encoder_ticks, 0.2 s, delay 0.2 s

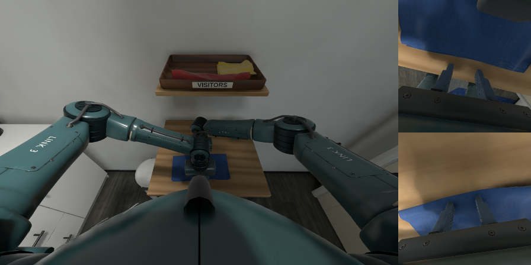R joints 69 7 -101 67 -103 71 62, 468 -1 14, -4 0 -100, 3 -100 0, 43. L joints 77 11 -113 99 77 -67 94, 338 -4 41, -7 -1 -100, 5 -100 0, 44. Torso joints 429. Base. Head 0 48. Camera 108 0 595, 67 0 -74, 0 -100 0
2834,2125,897,2807,880,2853,2755,43,2927,2179,762,3171,2920,1287,3121,44,429,0,0,2048,2049,2594

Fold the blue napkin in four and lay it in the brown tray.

2831,2123,896,2801,879,2850,2752,40,2927,2179,762,3171,2920,1287,3120,44,429,0,0,2048,2050,2593
